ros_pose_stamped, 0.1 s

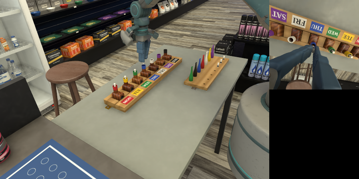R 684 68 119, 0 4 -100, -28 96 4, 7. Base. Camera -75 642 559, 69 -47 -55, -60 -80 -8
pose: {position: {x: 0.6838, y: 0.0677, z: 0.1188}, orientation: {x: -0.144, y: 0.989, z: 0.022, w: 0.003}}
gripper: {position: 0.0071}
base: {forward: 0.0000, left: 0.0000, turn_left: 0.000}

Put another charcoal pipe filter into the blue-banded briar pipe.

pose: {position: {x: 0.6839, y: 0.0679, z: 0.1084}, orientation: {x: -0.144, y: 0.989, z: 0.022, w: 0.003}}
gripper: {position: 0.0000}
base: {forward: 0.0001, left: 0.0000, turn_left: 0.000}
